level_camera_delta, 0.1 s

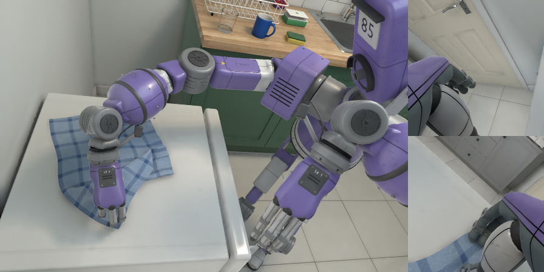R -70 645 334, 0 100 0, 33 0 -95, 33, tips 15 23 124, 24 71 125, 6 72 125, -10 41 66. L 235 441 251, 0 100 0, 61 0 79, 96, tips 15 12 123, 21 -106 124, 4 -106 125, -13 -107 122. Camera 1510, 17 71 69, 97 -23 0

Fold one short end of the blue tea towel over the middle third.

R498504504501500500474t502521495i499490498m500491497r500500497 L500500500
